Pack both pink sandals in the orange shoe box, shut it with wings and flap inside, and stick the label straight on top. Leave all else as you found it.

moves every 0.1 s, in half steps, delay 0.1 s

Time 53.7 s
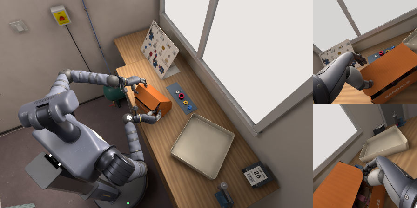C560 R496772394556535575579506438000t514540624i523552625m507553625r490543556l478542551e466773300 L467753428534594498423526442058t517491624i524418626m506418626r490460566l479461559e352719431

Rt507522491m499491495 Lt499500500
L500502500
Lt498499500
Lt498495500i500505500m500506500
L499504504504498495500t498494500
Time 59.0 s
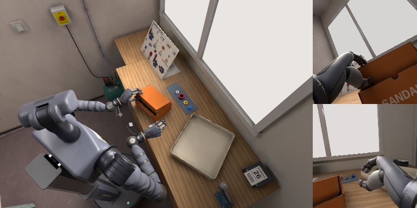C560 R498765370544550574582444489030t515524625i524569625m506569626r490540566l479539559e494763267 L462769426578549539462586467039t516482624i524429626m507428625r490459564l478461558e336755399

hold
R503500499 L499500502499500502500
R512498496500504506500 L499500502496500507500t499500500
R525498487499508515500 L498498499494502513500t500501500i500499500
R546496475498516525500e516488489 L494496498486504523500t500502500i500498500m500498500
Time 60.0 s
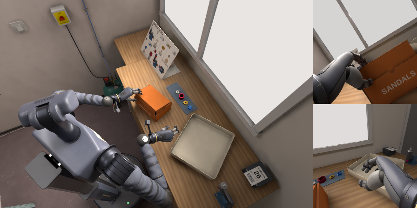C560 R522764357534570563593481470030t515524625i524569625m506569626r490540566l479539559e504753258 L458772424560576526437564457053t516488624i524420626m507420626r490459564l478461558e334742412

R608498434490514537500e541430444 L490542492509502499500l501500501
R606498434490510530500e538420437 L494540494511500491500m499501500
R605500431491504522500e530410434 L497532497512500489500i500502500m500503500
R605502429491498516500e521406435 L497524497509500492500i500503500
R603504429489494509500e513410441 L499504497506500496500m500504499
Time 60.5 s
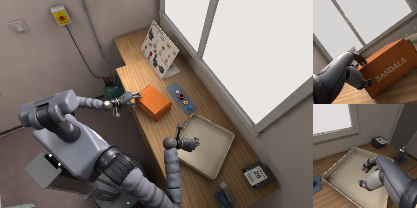C560 R551765338518583553592505462030t515524625i524569625m506569626r490540566l479539559e512730240 L456781423563571532439570464054t516486624i523418625m506417625r490459565l479461559e332750403

R601504430487488500500 L500482500503500497500i500503500r500500501
R601506430486484491500 L501462504497500497500m500502500
R600506427485480487500 L502448513490500499500
R598508425485476480500 L506446525478500497500i500500501
R598512425483474475500e482490477 L511454537464500494500
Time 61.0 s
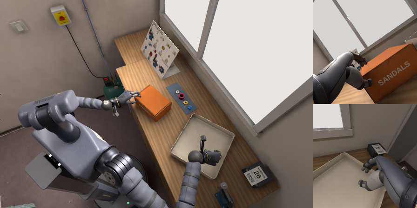C560 R578766318514588545597497476030t515524625i524569625m506569626r490540566l479539559e510718229 L457773424564571529440570461051t516486624i523421625m506421625r490459566l479461559e331745408

R596514424482472471500e490486484 L515468551452502493500
R596512426482470467500e497486491 L517482563442502491500
R594514426479470462500e503492499 L519488565438500490500
R592514425478472459500e506498506 L517488564438500490500
R581516432481474462500 L515490557444500490500
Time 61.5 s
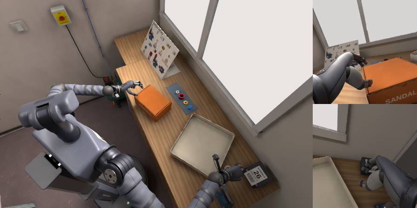C560 R605770296530589534594466507030t515524625i524569625m506569626r490540566l479539559e510713228 L462767438570571491444547431051t516486624i523421626m506421625r490459566l479461559e336732420

R567516442483478467500 L513490551454500491500
R547512459487484475500 L510494535466500495500
R529508476492490485500 L503496522478500497500
R514502490496496492500 L501498511
R503498497
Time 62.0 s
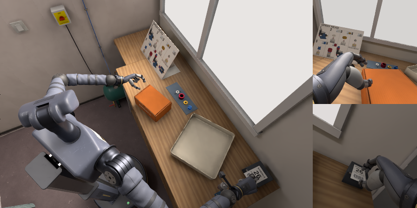C560 R620773284545585530581448526030t515524625i524569625m506569626r490540566l479539559e512718232 L465765447574560469446524419051t516486624i523421626m506421625r490459566l479461559e340722427

hold
hold
R506510502
R511520504
R518534504499500502500
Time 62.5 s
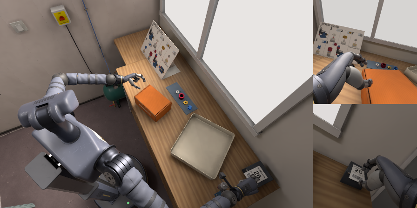C560 R621774284545584529581447526030t515524625i524569625m506569626r490540566l479539559e513719233 L465764447574560469446524419051t516486624i523421626m506421625r490459566l479461559e341722427

R523544506499500504500
R527544507
R525538506499500502500
R521526507
R519512506 L498500499
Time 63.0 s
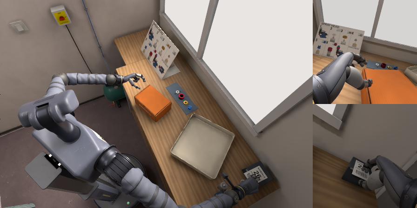C560 R628785286543585529582450527030t515524625i524569625m506569626r490540566l479539559e519724245 L465764447574560469446524419051t516486624i523421626m506421625r490459566l479461559e341722427

R513504506
R509500505
hold
hold
hold
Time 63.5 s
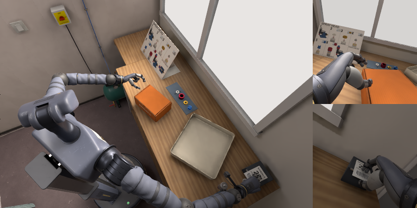C560 R630786287543585529582450527030t515524625i524569625m506569626r490540566l479539559e521724248 L465765447574560469446524419051t516486624i523421626m506421625r490459566l479461559e340722427

R500498500t500507500i500495500m500494500
R500496500 L500500500
R500494500t500507500i500495500m500499500
R500494500t500506500i500495500
R502492501t500505500i500495500
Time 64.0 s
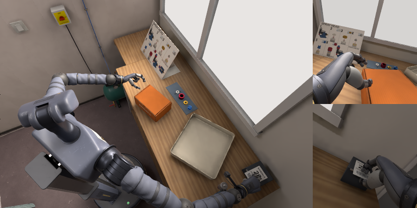C560 R630785287543585529582449527019t515531625i524564625m506566626r490540566l479539559e521723247 L465765447574560469446524419051t516486624i523421626m506421625r490459566l479461559e340722427

R502492501t500506500i500495500
R502492501t500506500i500494500
R500492500t500506500i500494500
R500492500t500506500i500494500
R502492501t500503499i499495499m500499499
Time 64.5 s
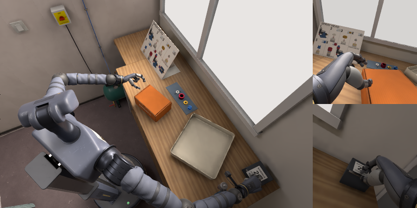C560 R631783287543585529582449527006t515540625i524555626m506567626r490540566l479539559e521722247 L465765447574560469446524419051t516486624i523421626m506421625r490459566l479461559e341722427

Rt500506498i499498499m500496499r500500499
R500496500t501510496i498496498m500495498r500500497l500500498
Rt501512495i498495497m500494498l501500497
Rt501510496i499493497r500500497
Rt501508497i499492497r500500497l501501497
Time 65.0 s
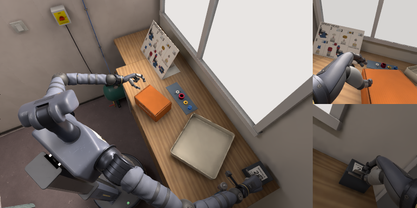C560 R631782287543585529582449527000t515544623i524556625m506561623r490540563l479539557e521721247 L465765447574560469446524419051t516486624i523421626m506421625r490459566l479461559e340722427

Rr500500497
Rr500500497l500500498
R500496500501500498500r500500497l500500498
R499492502500500494500l500500498
R498486506499500489500r500501498l500501498
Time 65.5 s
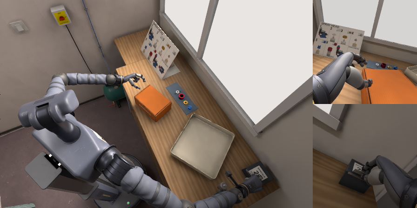C560 R631781287544585529581448526000t515544624i524555625m506560623r491540559l479540554e521722246 L465765447574560469446524419051t516486624i523421626m506421625r490459566l479461559e341722427

R501478504501500485500l500501498
R503470503502502480500
R505466504502502475500r499501499l500501499
R505460504501502473500t501505498
R503452503501500471500t501503499i498496498m500499500r499501499
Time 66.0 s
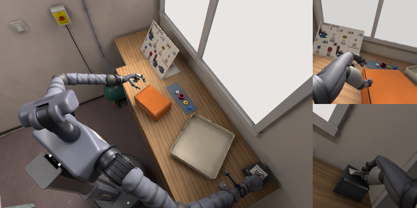C560 R633773288559575529571435525000t515545623i524554625m506561623r490541557l478542551e514733246 L465765447574560469446524419051t516486624i523421626m506421625r490459566l479461559e341722427

R494448498502500473500t501504499r500502499
R485444493504502476500t501506498
R484454492504502482500t502506498i499495499m499498499
R487470494503500490500t502507498m499497499
R494486498i499494498
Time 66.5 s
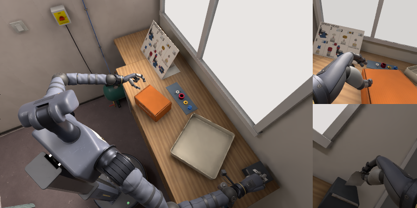C560 R631760287573561529557421523000t514545623i523554625m506561624r490543556l478542551e507741244 L464764447574560469446524419051t516486624i523421626m506421625r490459566l479461559e341722427

hold
hold
hold
R489498509
R474494521502498501500
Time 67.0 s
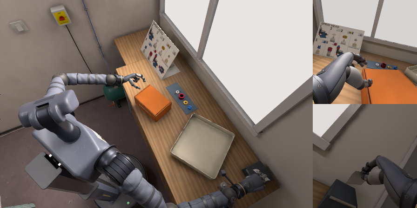C560 R630759287574560530556420523000t514545624i523554625m506560624r490543556l478542551e506742244 L465765447574560469446524419051t516486624i523421626m506421625r490459566l479461559e341722427

R457494536504498501500
R441490552504498499500
R426488566504496499500m500497499
R414486575506496502500
R411486580506496502500
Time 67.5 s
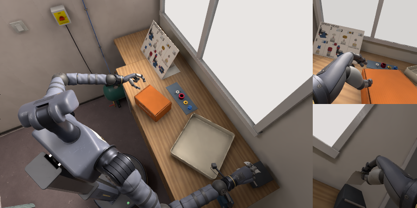C560 R615756301573560534556420522000t514545624i523554625m506560624r490543556l478542551e494752244 L465765447574560469446524419051t516486624i523421626m506421625r490459566l479461559e341722427

R411488580506494502500
R411488580506494502500
R411488578506496502500e452540531
R411488578506496502500m500496498
R411490580508494502500
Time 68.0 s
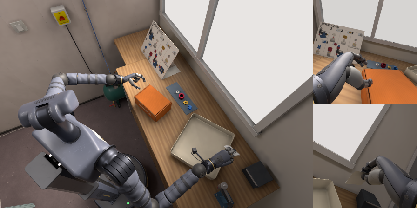C560 R590753323570559539556420519000t514545624i523554625m506560624r490543556l478542551e480764252 L465765447574560469446524419051t516486624i523421626m506421625r490459566l479461559e341722427

R411492580508494501500
R411494580506494500500
R411494580506494502500
R413494579506496502500e445524558
R413496579506496502500e455516540
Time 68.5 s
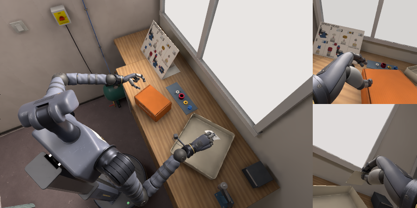C560 R565751346568557546557419517000t514545624i523554625m506559623r490543556l478542551e464773269 L465765447574560469446524419051t516486624i523421626m506421625r490459566l479461559e341722427

R411498578506494502500e468508525
R411500578506494502500e480504517
R411502580506494502500e491502514
R411502580506494502500e503502516
R411504578506496502500e515502518
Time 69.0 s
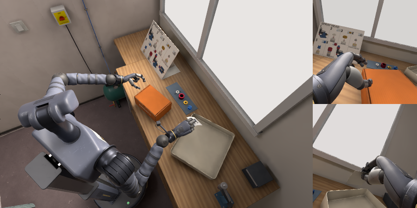C560 R540750368565556552557419515000t514545624i523554625m506559623r490543556l478542551e459775275 L464764447574560469446524419051t516486624i523421626m506421625r490459566l479461559e340722427

R411506578506496502500e531500521
R411506578506494502500e543498529
R411508578506494502500e550496540
R411508580506494502500e552492553
R411508580506494502500e550488565
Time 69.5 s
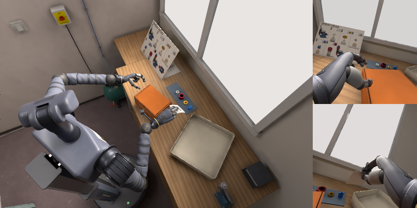C560 R516752391562553558558419512000t514545624i523554625m506559623r490543556l478542551e470774285 L465765447574560469446524419051t516486624i523421626m506421625r490459566l479461559e340722427

R411510580506494502500e540486576
R411510578504494501500e504490579
R414510577503494503500e466496577
R420508571505496504500e453496567
R430506559506496502500e460492556
